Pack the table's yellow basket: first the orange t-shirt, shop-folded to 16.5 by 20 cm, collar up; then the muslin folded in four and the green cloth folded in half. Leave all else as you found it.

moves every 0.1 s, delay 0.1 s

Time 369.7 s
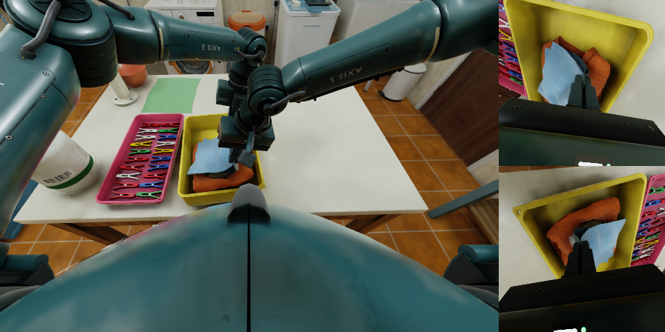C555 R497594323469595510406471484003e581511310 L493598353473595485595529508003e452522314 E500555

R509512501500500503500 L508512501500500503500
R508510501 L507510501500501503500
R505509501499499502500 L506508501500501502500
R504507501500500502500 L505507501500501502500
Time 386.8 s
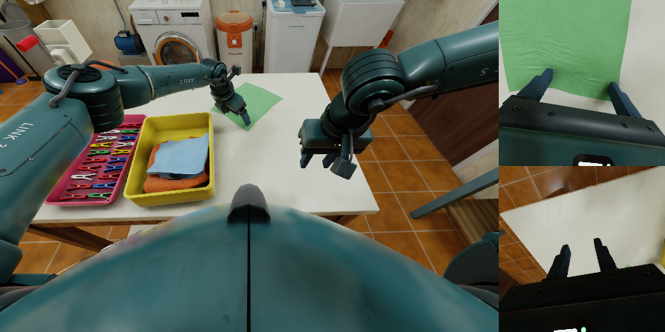C555 R544585313500599514400500498042e611501290 L497617388525593527572500431096e442543314 E500555

L503503495500503501500
L501503497
hold
hold
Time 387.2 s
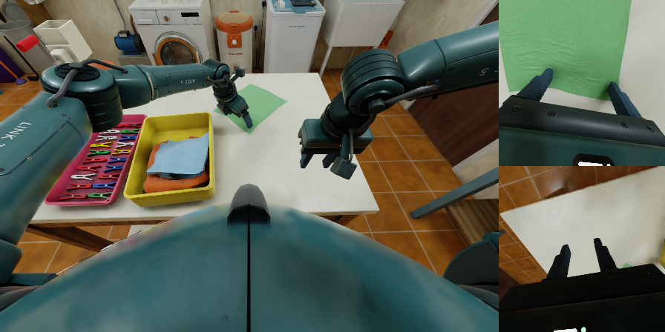C555 R544585313500599514400500498042e611501290 L499617386526593525569500427096e442543314 E500555

hold
L499503499499501501500
L500504497499502501500
L501504493499503502500
L502504489499505503500
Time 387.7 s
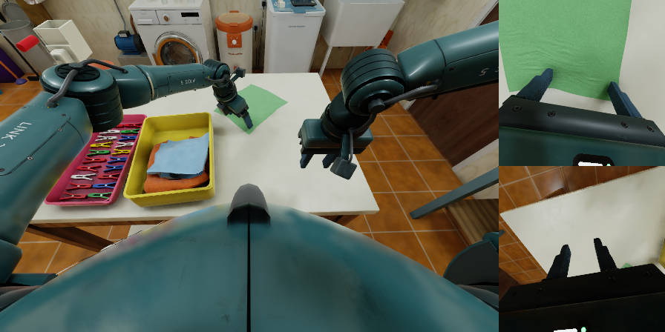C555 R544585313500599514400500498042e611501290 L499617386526593524568500426097e442543314 E500555

L503504485498508503500
L503505481497511504500
L504505477497512505500
L505505474496513506500
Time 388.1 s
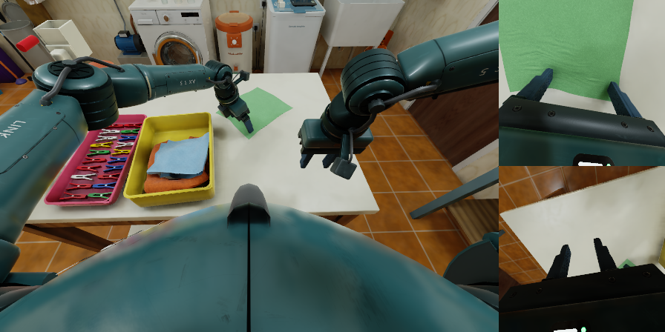C555 R544585313500599514400500498042e611501290 L501617380526595519559500419096e440542314 E500555

L505506473496514506500
L505505472497515506500
L503505471497514506500
L501505471497513506500
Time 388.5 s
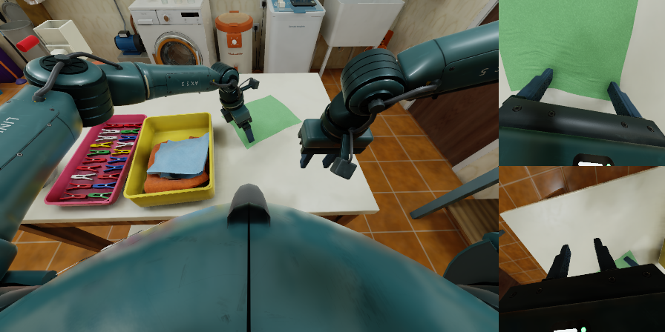C555 R544585313500599514400500498042e611501290 L503617371522597511545500411096e439540314 E500555

L499505470498513506500
L497505469498513506500
L495504470498513506500
L494504471498513506500
